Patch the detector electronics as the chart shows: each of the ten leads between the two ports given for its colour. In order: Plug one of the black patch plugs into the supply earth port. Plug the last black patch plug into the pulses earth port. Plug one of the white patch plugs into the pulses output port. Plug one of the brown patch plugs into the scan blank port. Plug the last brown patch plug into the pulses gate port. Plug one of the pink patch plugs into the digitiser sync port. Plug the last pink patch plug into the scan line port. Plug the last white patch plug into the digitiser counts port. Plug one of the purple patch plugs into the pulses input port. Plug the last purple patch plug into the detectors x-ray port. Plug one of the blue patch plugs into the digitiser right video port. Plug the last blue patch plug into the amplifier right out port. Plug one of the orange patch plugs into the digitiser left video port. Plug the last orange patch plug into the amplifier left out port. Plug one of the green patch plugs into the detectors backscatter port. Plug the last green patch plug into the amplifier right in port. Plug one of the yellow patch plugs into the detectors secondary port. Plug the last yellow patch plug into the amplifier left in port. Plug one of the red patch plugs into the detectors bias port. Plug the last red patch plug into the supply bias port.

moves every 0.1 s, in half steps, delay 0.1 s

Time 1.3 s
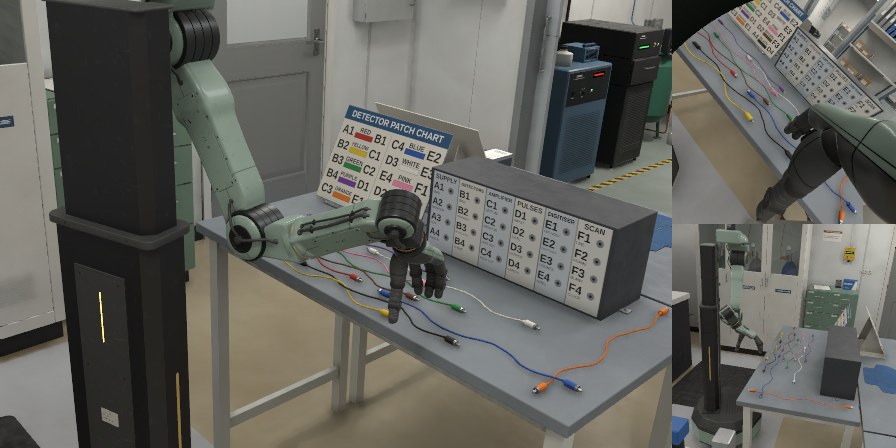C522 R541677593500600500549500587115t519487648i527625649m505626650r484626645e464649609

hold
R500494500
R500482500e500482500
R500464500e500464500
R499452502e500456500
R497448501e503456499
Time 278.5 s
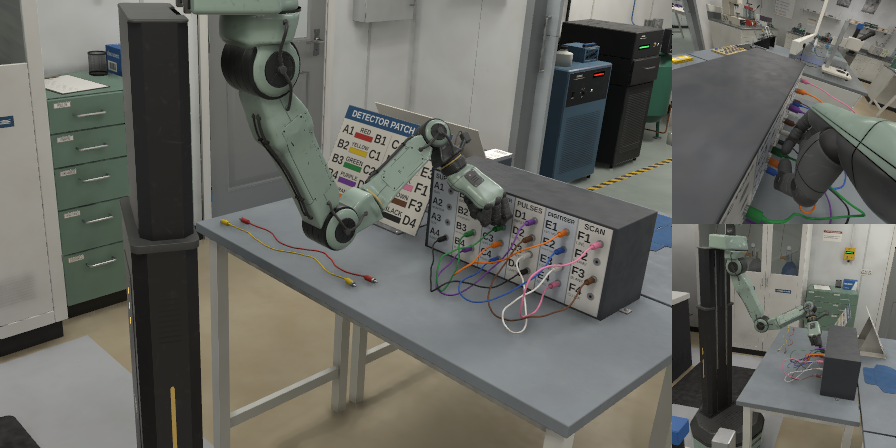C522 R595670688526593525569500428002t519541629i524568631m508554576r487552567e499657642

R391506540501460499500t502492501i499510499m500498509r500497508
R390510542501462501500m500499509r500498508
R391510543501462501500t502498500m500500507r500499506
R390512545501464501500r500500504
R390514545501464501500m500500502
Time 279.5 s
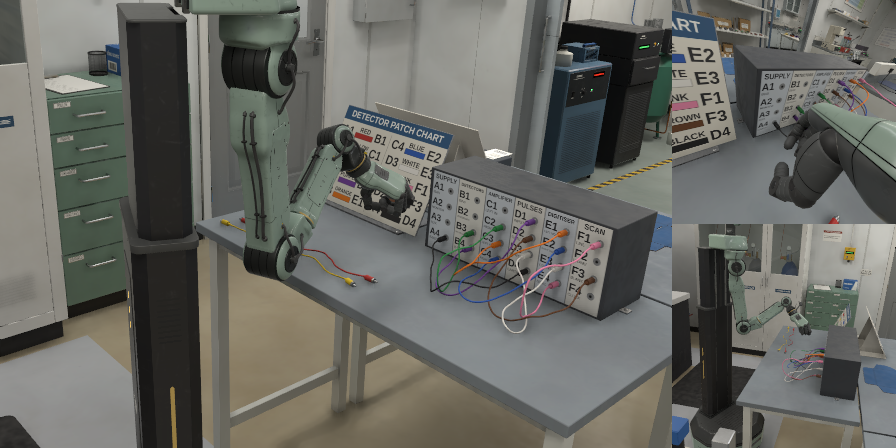C522 R534675711505593537599499490013t522533629i523579630m508552589r487548579e469667622

R390516545501466501500
R391516546501466501500
R391518546503466503500
R391520546503464503500
R391520546501464504500
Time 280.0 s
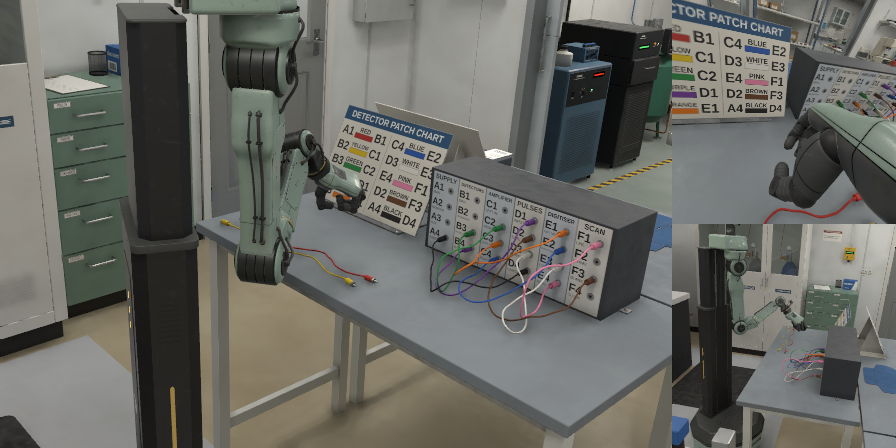C522 R503679724493592538598499521013t522533629i523579630m508552589r487548579e466668617

R391520546501466504500
R391520546501466501500
R391520546501464501500
R391520546503462503500
R392520548503462503500
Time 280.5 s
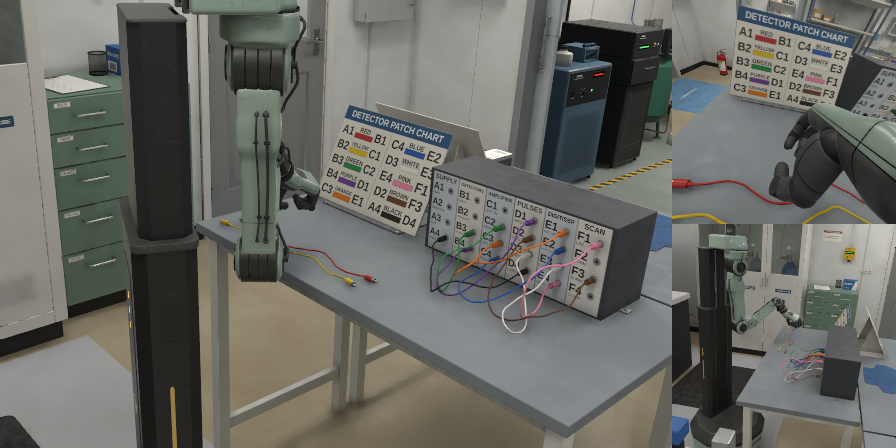C522 R472685736481592533586499551013t522533629i523579630m508552589r487548579e464668619

R392522548501462504500
R394526546500460503500
R403526544501460501500
R423526534503464503500
R446526524501472504500
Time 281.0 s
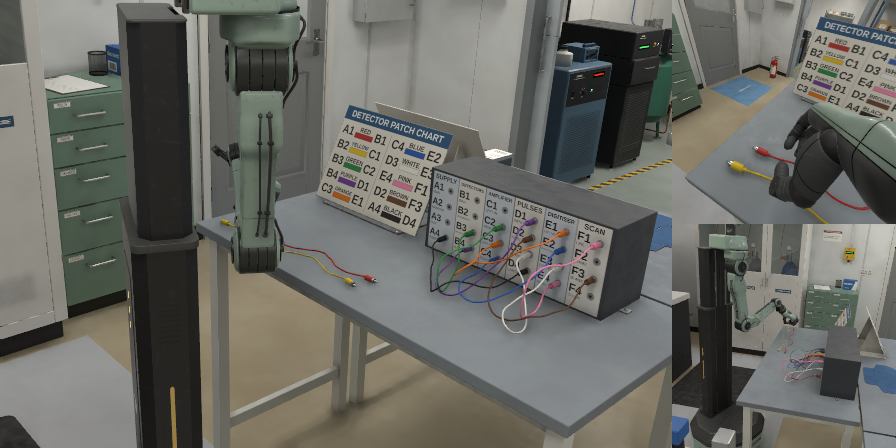C522 R443691749469592524561500579013t522533629i523579630m508552589r487548579e461666628

R472516514503484503500
R493504504501496501500
hold
hold
R490510506500498500500
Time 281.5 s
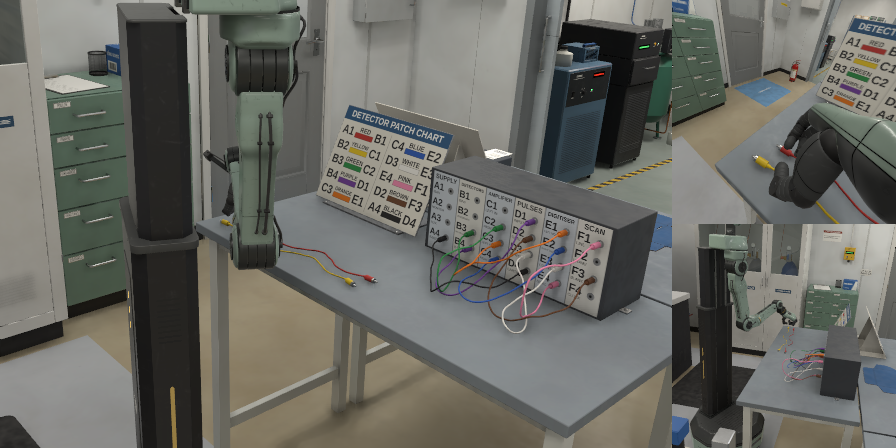C522 R435694752465591521551500586013t522533629i523579630m508552589r487548579e461666630

R479520513
R471528518500498500500
R468534521501498501500
R475536514501498501500
R487536506
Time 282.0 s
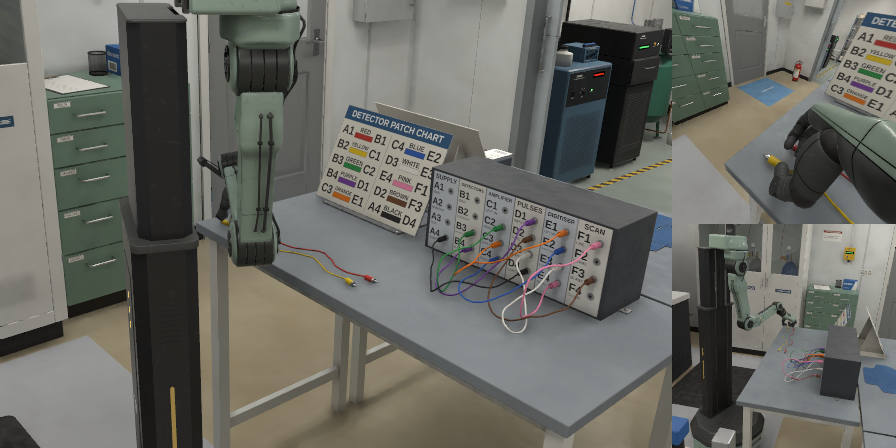C522 R429701756464591520549500587013t522533629i523579630m508552589r487548579e459665634

R497528503
R500520500
hold
hold
hold
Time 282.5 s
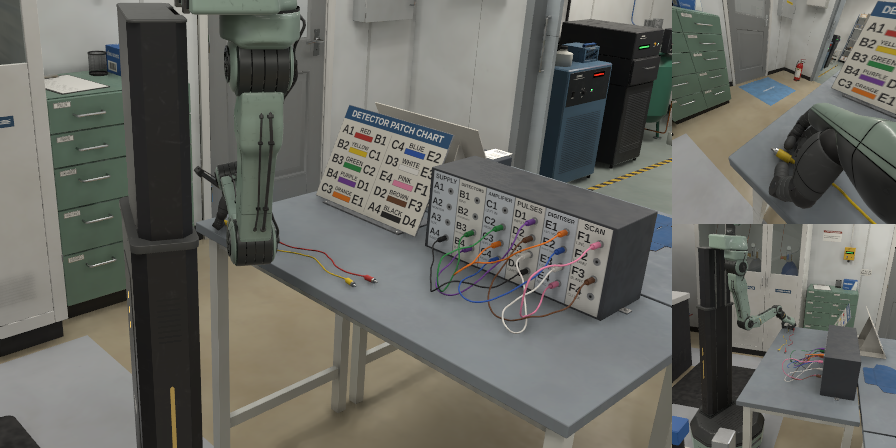C522 R428707756464591520549500587013t522533629i523579630m508552589r487548579e459665634

Rt500503500i500497500
Rt500505500i501495500
hold
Ri501495500
Ri500495500
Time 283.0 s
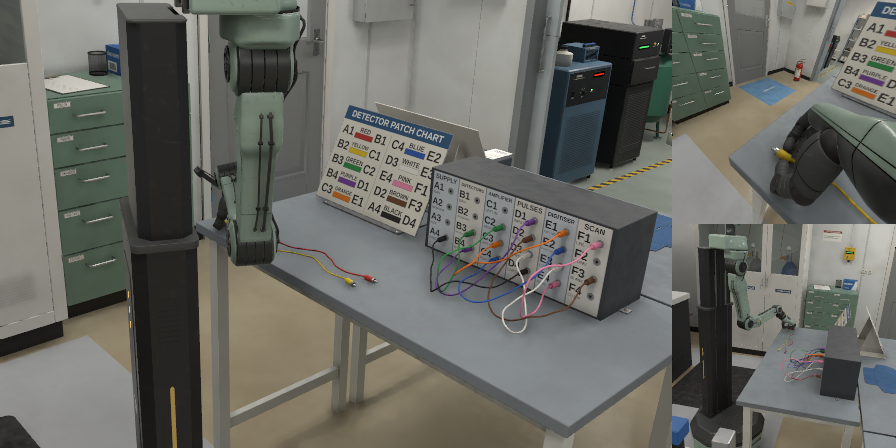C522 R428707756464591520549500587007t522537629i524575630m508552589r487548579e459665634

Rt500501500i500495500
Rt500502500i500495500
Rt500503500i501495500
Rt500501500i500499500
Rt500502498i500498498m500500499
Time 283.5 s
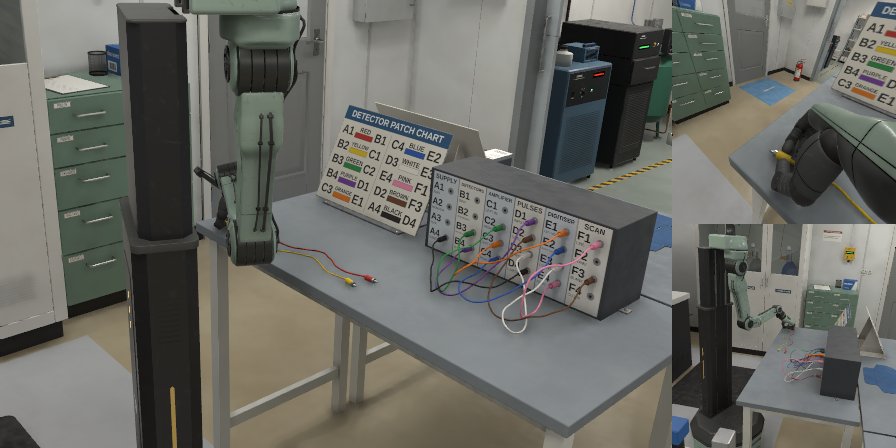C522 R428707756464591520549500587002t522539629i524569631m508552589r487548579e459665634

Rt501505497i501495497m500500496r500500497
Rt501507496i502493496r500500496
Rm500500496
Rt500505499i500495498m500500496r500500497
Ri500495498m500500496r500500497
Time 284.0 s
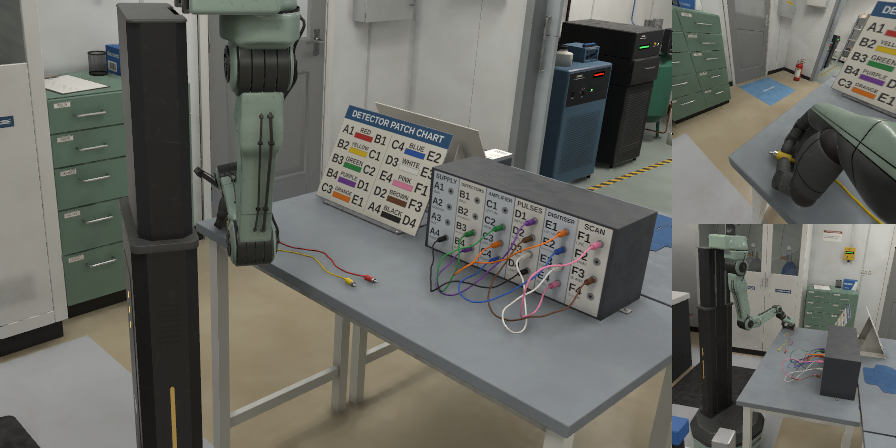C522 R428707756464591520549500587000t522541627i525567630m508552585r487548576e459665634

Rt501505499m500500496r500500497
Rt501504499i501496498m500500496r500501497
Rt501503499m500500496r500501497
R503490500504500496500i500497498m500501497r500501497
R506468498509502489500r500501498
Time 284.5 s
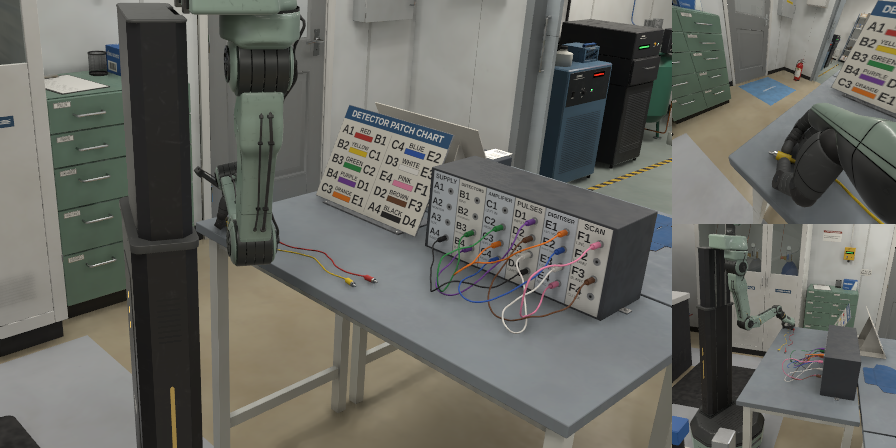C522 R428707756464591520549500587000t522541628i525567630m508553579r487549571e459665634

R513438494515508481500r500502499
R520410490520512474500
R526392487523514472500t501504499i501495498r500501499
R531386486524516470500t501505499m500500499
R532386485522518470500t501506498i501494497
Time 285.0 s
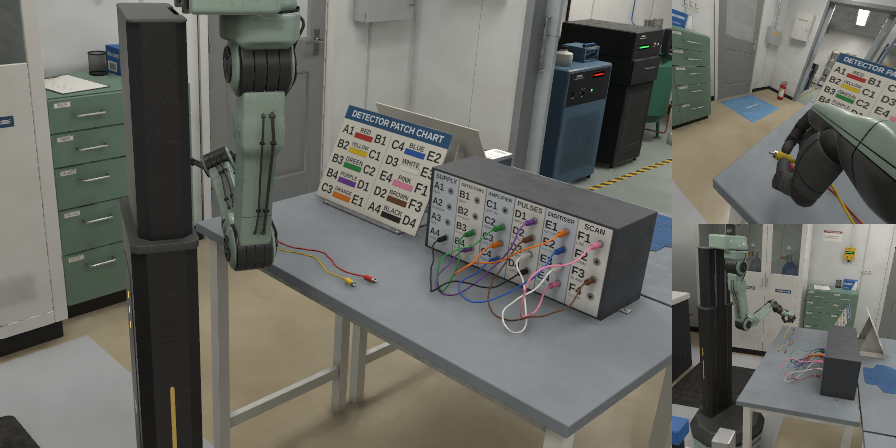C522 R433688755484592537553477581001t522541628i525568630m508553577r487551569e458666629

R531384483519520473500t501507497i501493496r500500499
R531384483517520474500t502507497m500501499
R534386484516520473500
R535386482514522474500t502508497i502492496
R537386481514522477500
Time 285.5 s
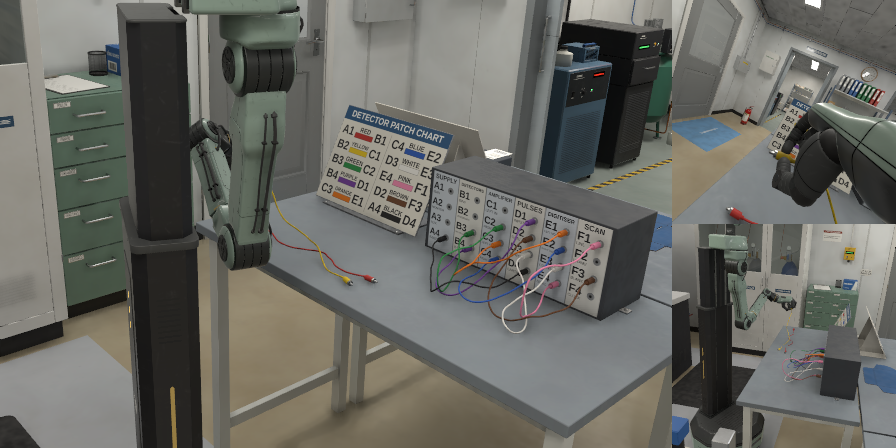C522 R444656751515583553557449564000t522541628i525567631m508554576r487551568e455666631

R539388481513522475500
R541390480511524477500
R545390479510526478500
R549392477508526479500
R554394476508528482500
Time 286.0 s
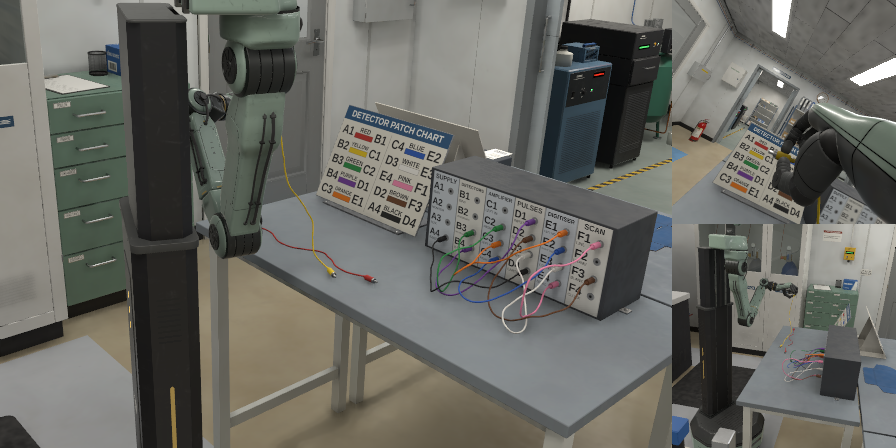C522 R456624745544571556555430545000t523541628i526567631m508554576r487551568e449662640

R561398475507530483500
R570404473504530486500
R577412472502532490500
R588426470500536494500
R597440467500536500500
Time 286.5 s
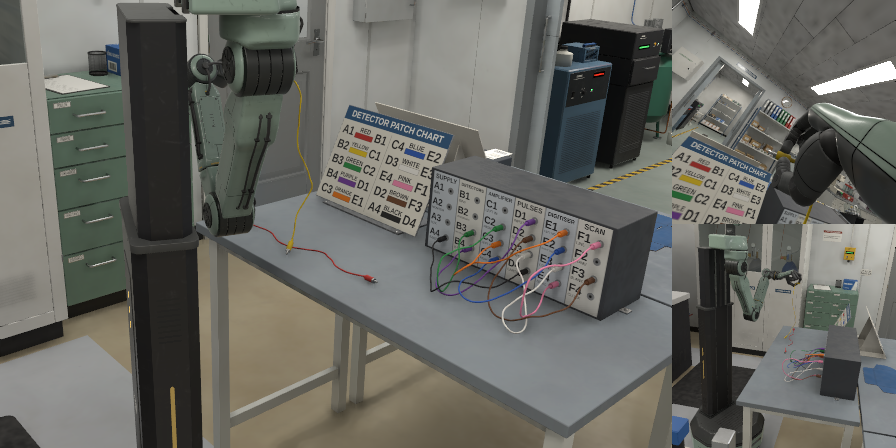C522 R478595737568561541556421524000t523541628i526567631m508554576r487551568e444654659

R605460468500536506500
R612480467499538511500
R615502467501538516500
R614522468503536519500
R611538471506534522500
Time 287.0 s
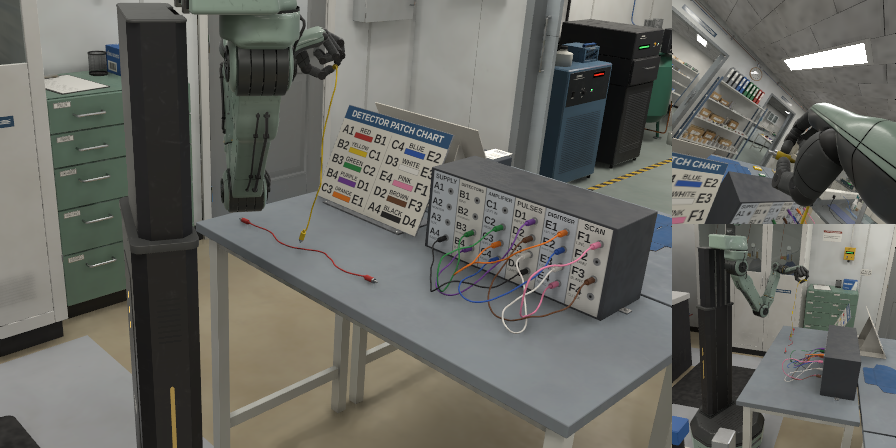C522 R505589727572567518567426505000t523541628i526567631m508554576r487551568e452648671

R608548471507532523500
R604558472510530523500
R599568473511528522500
R596574473513526523500
R591580473516526524500
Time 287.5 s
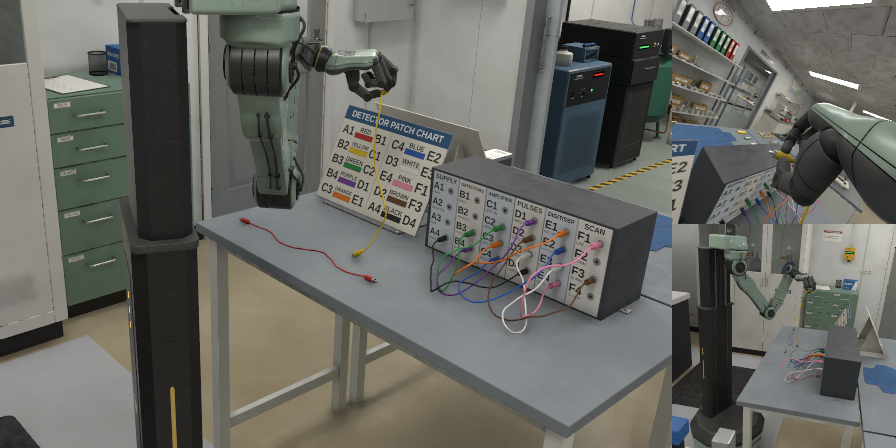C522 R534603719559580504579443478000t523541628i526567631m508554576r487551568e471647673

R587584474517526522500
R584588474517526519500
R581592471519524518500
R578596471520522517500
R574598472522522515500
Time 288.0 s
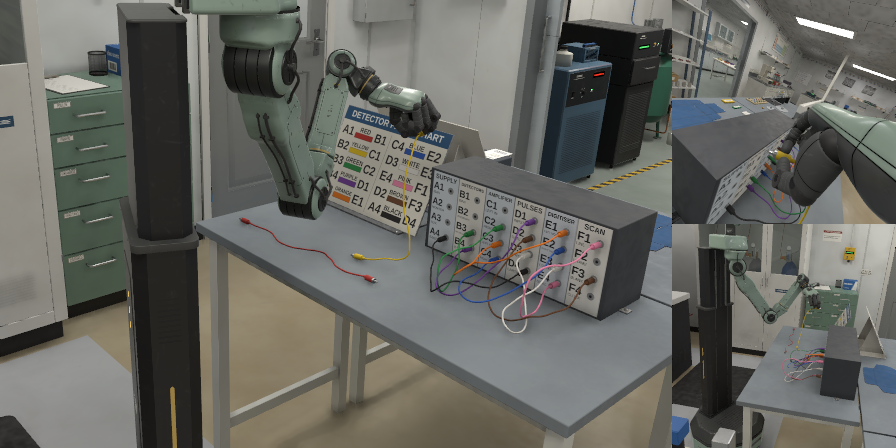C522 R560630711542591506579467448000t523541628i526567631m508554576r487551568e488651663

R570600470522522515500
R566602468520520514500
R561606467522520513500
R554606468522518510500
R546602467519516510500
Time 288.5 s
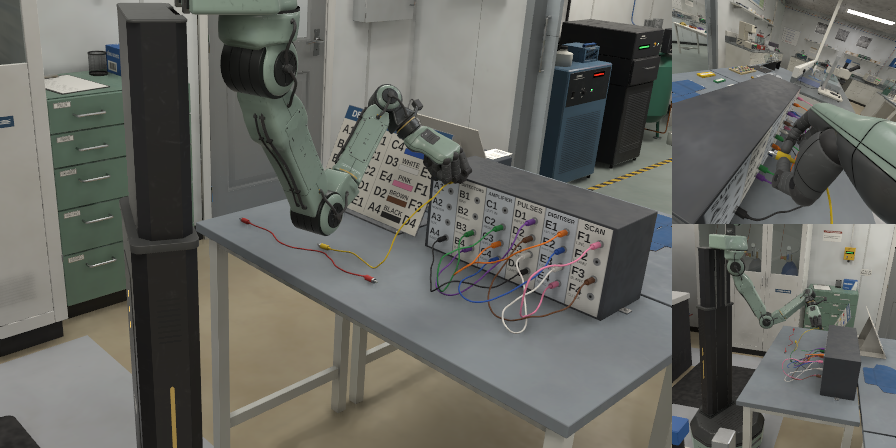C522 R578658703531593517569490429000t522541628i526567631m508554576r487551568e494655651

R534586475514512506500
R522562486510506502500
R510536494506502500500
R503516500
Rt503506498
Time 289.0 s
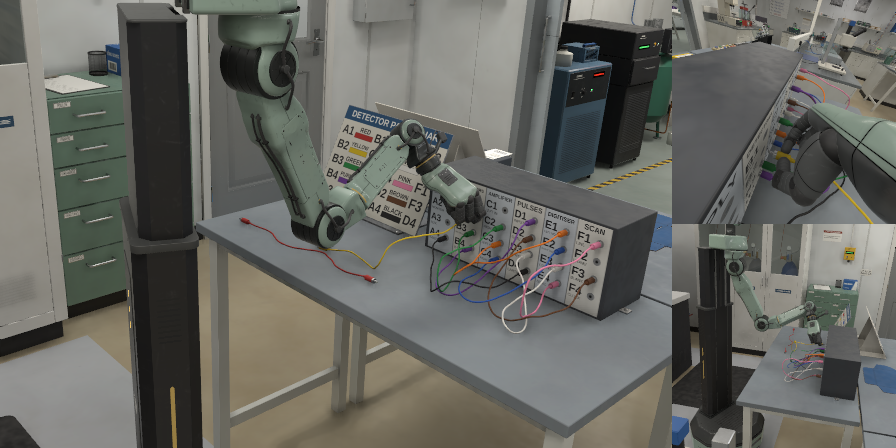C522 R585675698529593524564500423000t522541628i526567631m508554576r487551568e494657646

Rt502504499i500495497
Rt502503499i500496498m500500501
Rt501503499m500499501r500500501
Rm500499502
hold
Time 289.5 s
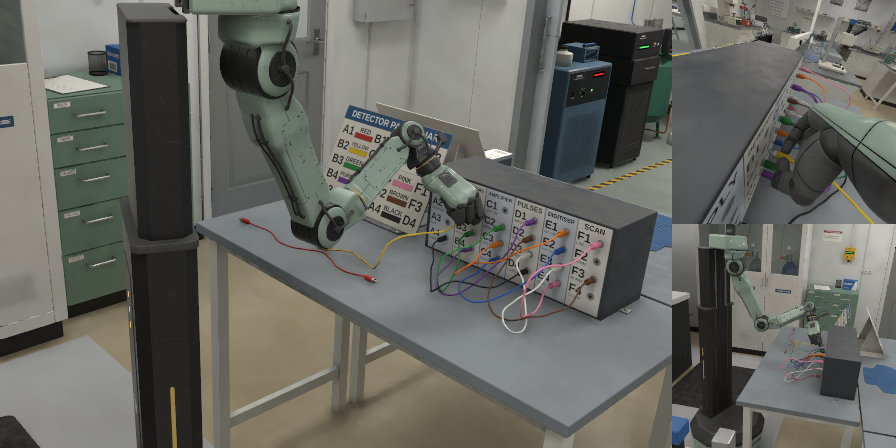C522 R585675699529593524564500423001t523541629i525567631m508554576r487551568e494657646

R501500501500500503500t501506498i501494497
R504498504498502504500t501507497i501493496
R505498506498502504500t501508497m500500499r500500499
R504500504i501492496
R505498503
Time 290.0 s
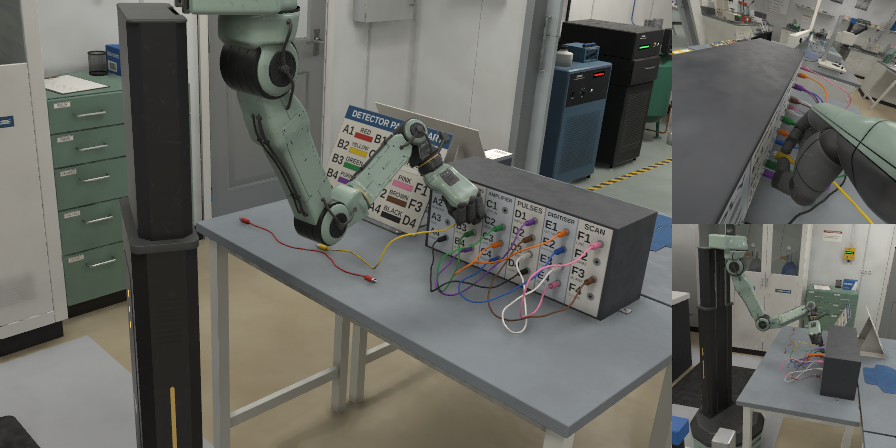C522 R586675700527593523563501423000t523541628i525567631m508553577r487551568e496656647

R505498503
R505500503
Rt502508497i502491495m500501499
R503500503i502492495
R505500503t502509497i502491495
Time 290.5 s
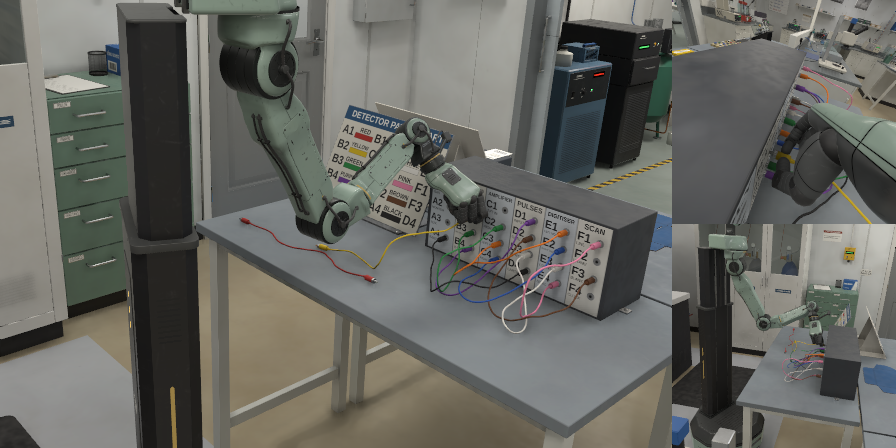C522 R587675700527593523563501423000t523541629i525567631m508554576r487551568e497655648

R507500505t502511496i502489494
R505500506t502512495i502487493
R505500506t503514494i502486492
R507502507t504515493i503485491
R508502509t504516492i503484489
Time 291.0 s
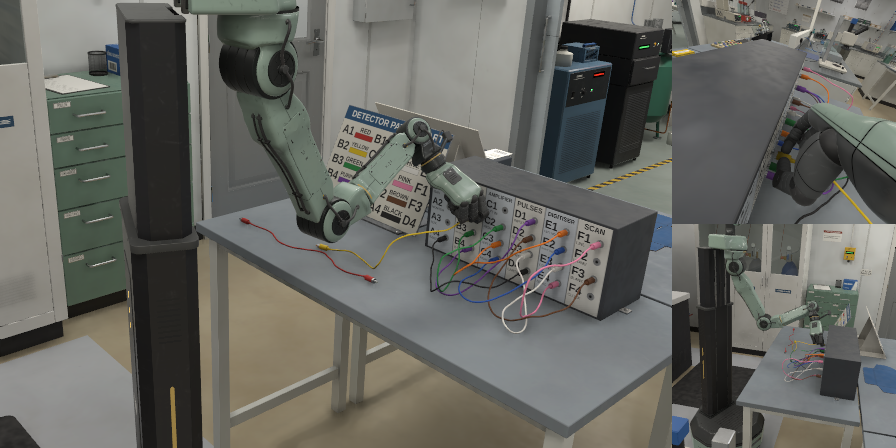C522 R588675700527593523563501422000t522542629i526567632m508554576r487551568e497655649

R509500510i502483489
R509500510
R512500511
R515500514
R516500515
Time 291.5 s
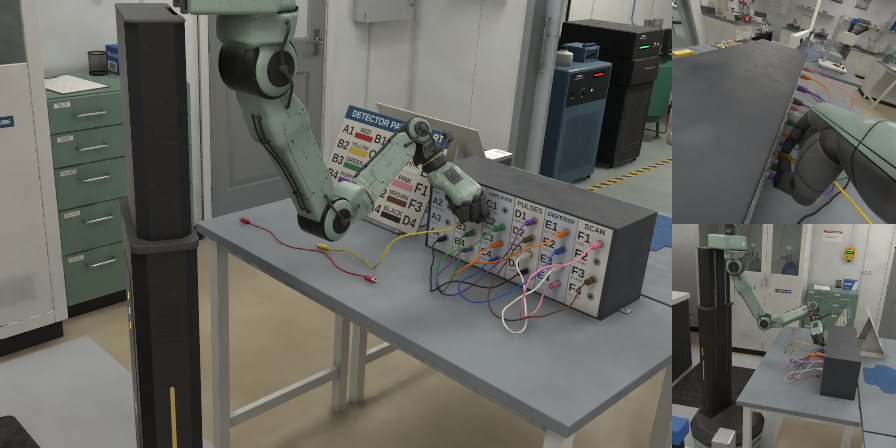C522 R589675701527593523563501423000t521542628i524567631m508554576r487551568e498654650

hold
Rt503516492i503484490
R511500512
hold
hold
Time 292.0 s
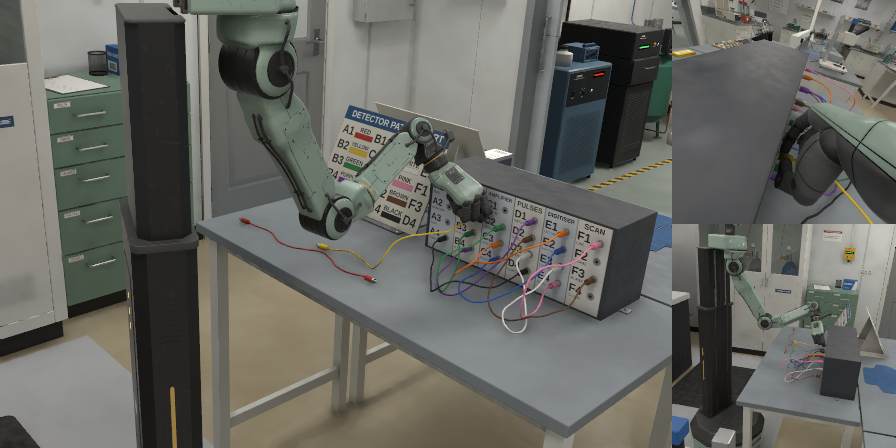C522 R589675702527593523563501422000t519543628i527568632m508554576r487551568e499654650

hold
hold
R504500504t503508497i500491495
R497496500500498500500t501500500i500499500
R488482495500490500500t500499500i500501500
R471468494500478500500
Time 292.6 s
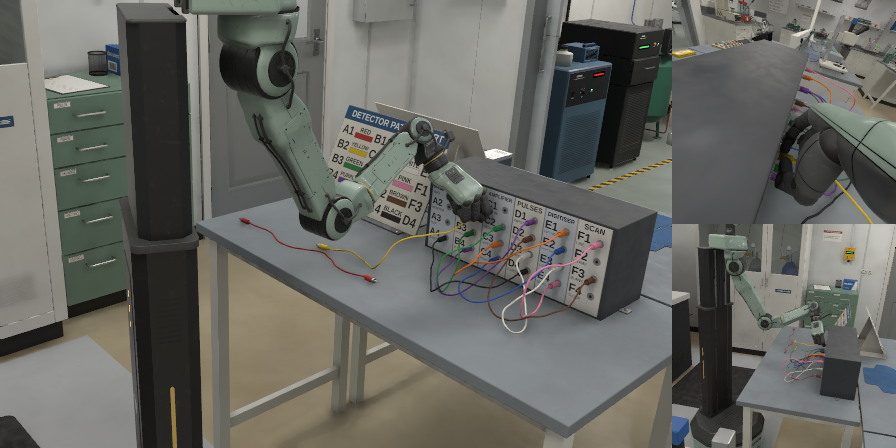C522 R589674702527593523563501422000t519542628i527568632m508554576r487551568e498654650

R442474498500460500500t499498500i500501499
R416492502501444499500t500497500i499504499m500499503r500499503
R406508509501438499500t502493500i498507499m500499507r500499506
R403518511503440500500i498507499r500499506
R402526513503442500500t502497500i498504499m500500507r500499507
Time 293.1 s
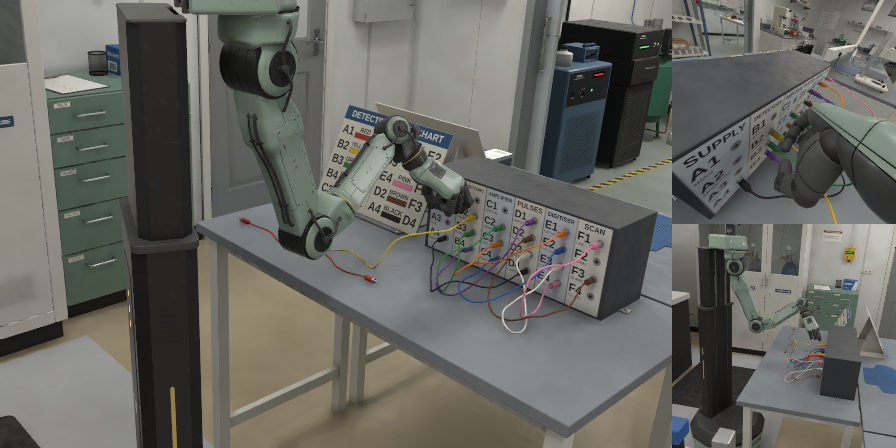C522 R571670703516593532589500454005t520539628i526572631m508553579r487550570e486662637

R400528514503442500500t501501501m500500507r500499506
R398530518503442500500i499500500m500499506r500499505
R398532518503444500500t501501500r500499503
R400534517504444502500
R401536518503442503500m500500501
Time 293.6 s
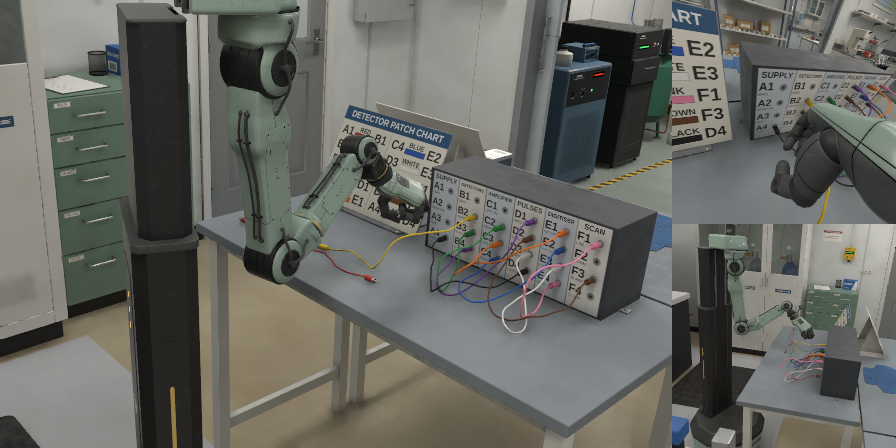C522 R540679707495593537599500513008t522537629i524576631m508552589r487549580e467668615

R403536520503442503500
R404538521503442503500
R408540520503442503500
R415542519503444503500
R437538519503454503500
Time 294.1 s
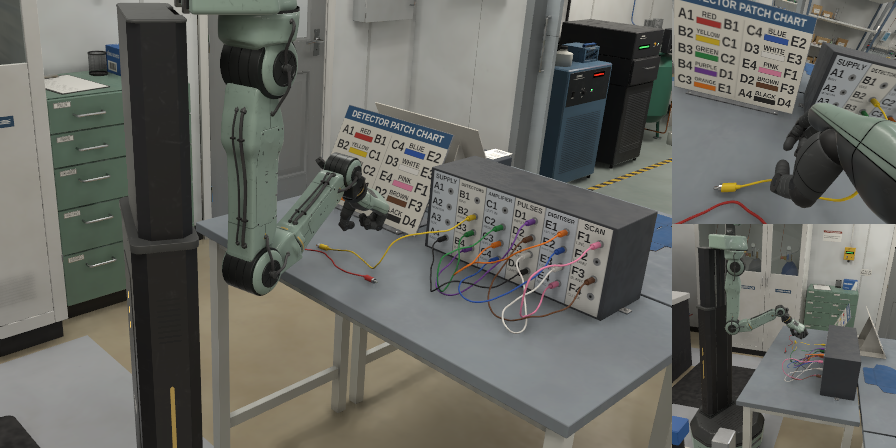C522 R515688712477592531581501558008t522537628i524576631m508552590r487548580e462668607

R457534514503468503500
R480520507503482503500
R494508502
hold
hold
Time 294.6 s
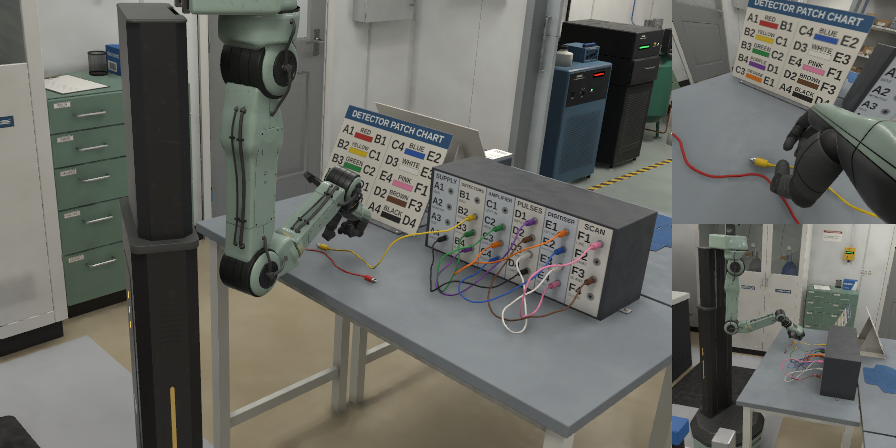C522 R505695715469592525563500578008t522537628i524576631m508552590r487548580e461668606

R490510506
R479520513
R472528520500498500500
R470534521
R476538516500498500500
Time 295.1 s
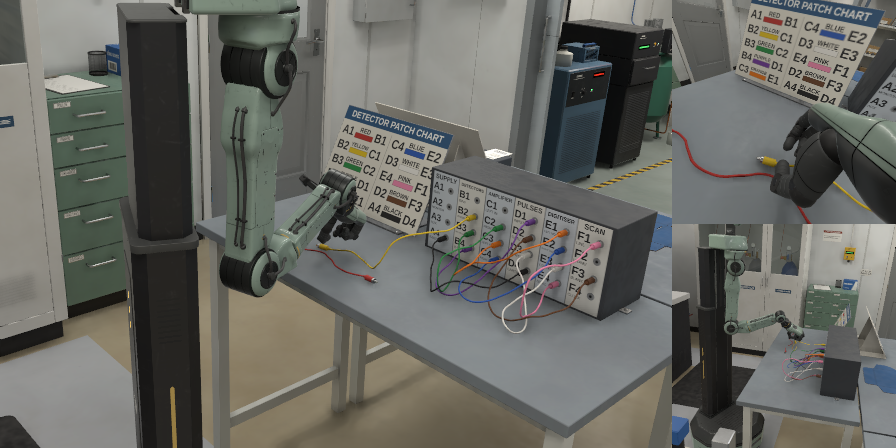C522 R501698717468591525563501578008t522537628i524576631m508552590r487548580e461668605

R487536509503498500500
R496526504
R499518499500500500500
R499510499
R500504500
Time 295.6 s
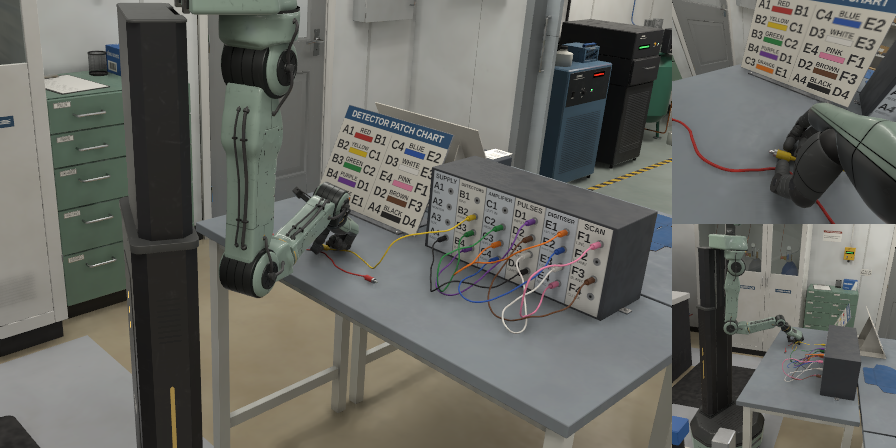C522 R497707720468591525562500579008t523537628i524576631m508552590r487548580e461667604

Ri500498500
Rt499503501i500495500
hold
Ri500495500
Rt500502500i501495500
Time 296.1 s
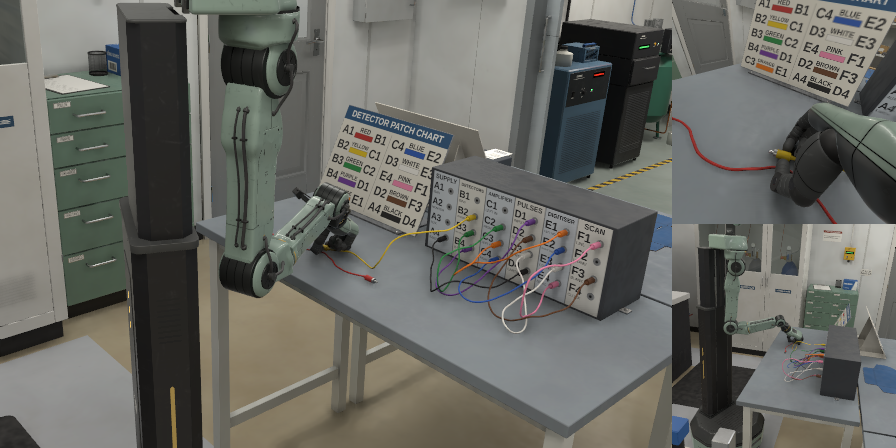C522 R497707720468591525562500579005t523539628i524573631m508552590r487548580e461667604

Ri501495500
Rt500503500i501495500
Rt499500500i500498499
Rt500505498i501495497m500500497r500500498
Rt500508497i501492496m500499496r500500496
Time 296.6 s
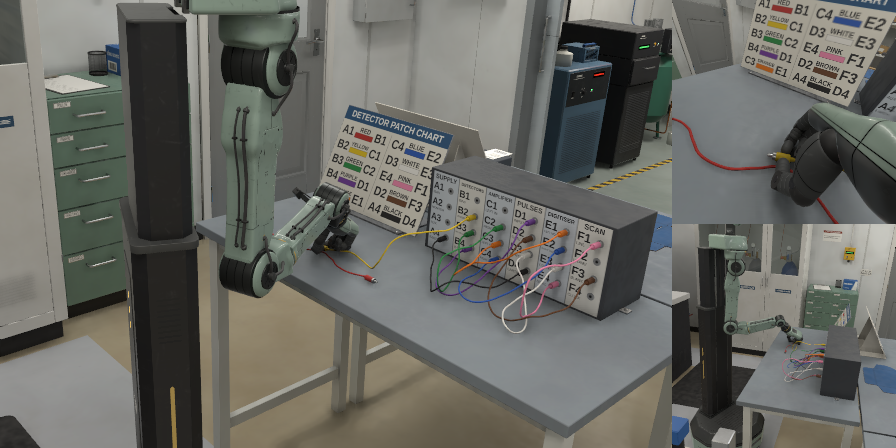C522 R497707720468591525562500579001t523540629i525568631m508552590r487548580e461667604

Rt500509497i501492496
Rm500500496r500500496
Ri502492496m500500496r500500497
Rm500500496r500500497
Rm500500496r500501497
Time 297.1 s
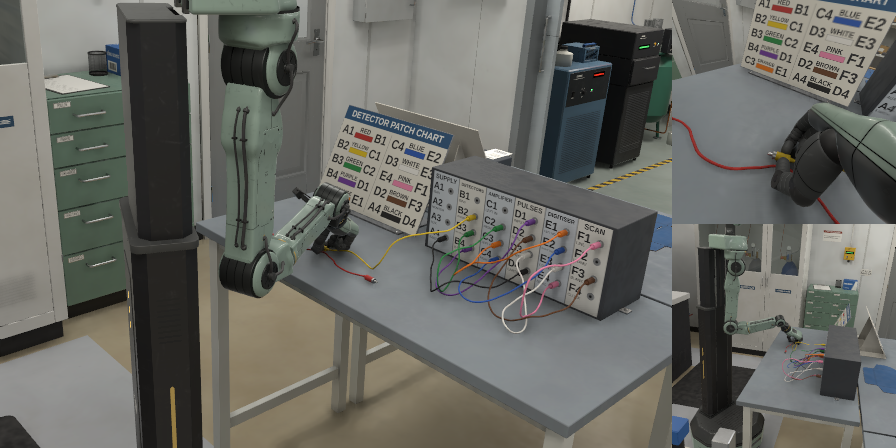C522 R497707720468591525562500579000t523540628i525567631m508552584r487548574e461667604

hold
R500500500m500500496r500501497
R501480501500502500500
R508456500500508500500t500509496m500501497r500501497
R530430500500520500500t500507497i500494497
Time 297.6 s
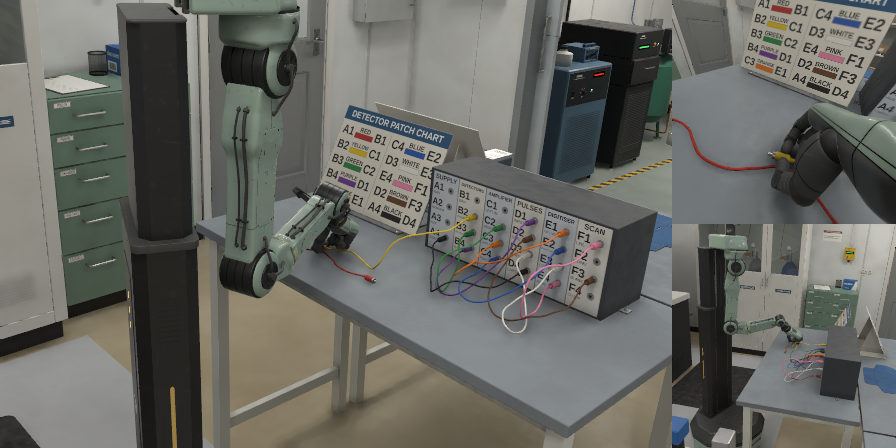C522 R498705720468591525562500578000t523541629i526567631m508552578r487550570e461668604

R554416500500530500500t500506498m500502499r500501498
R575420497500536500500m500501499r499501499
R590430492499538499500t500507497i501493496
R596438487499540499500t500508496i501492496
R599444485499542499500t500509496i502491495
